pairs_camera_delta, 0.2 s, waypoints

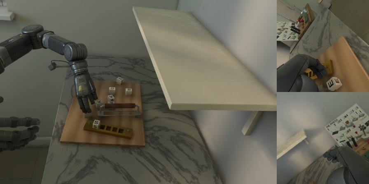R -257 42 484, 46 -12 88, 83 41 -38, 96, tips 15 -12 123, 21 106 124, 4 106 125, -13 107 122, -28 104 102. L -210 59 955, 14 77 62, -22 -59 78, 32, tips 15 -23 124, 23 -71 125, 6 -71 125, -10 -40 66, -21 -39 59. Base. Camera 691, 13 -81 -57

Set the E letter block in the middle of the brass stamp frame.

R: position x=+0 y=+0 z=+0 | L: position x=+0 y=+4 z=+2 rotation rx=+0.0 ry=+0.0 rz=+0.0 grip=-1 thumb thumb_x=+0 thumb_y=+0 thumb_z=+0 index index_x=+0 index_y=+0 index_z=+0 middle middle_x=+0 middle_y=+0 middle_z=+0 ring ring_x=+0 ring_y=+0 ring_z=-1 little little_x=+0 little_y=+0 little_z=+0 | base forward=+0 left=+0 turn_left=+0.0
